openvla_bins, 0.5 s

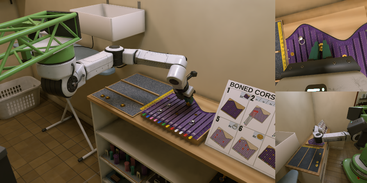R 268 45 1315, 42 52 74, 71 32 -62, 15. Base. Camera 752, -3 -88 -48

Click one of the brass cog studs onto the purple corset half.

130 136 134 128 128 128 0 128 128 128
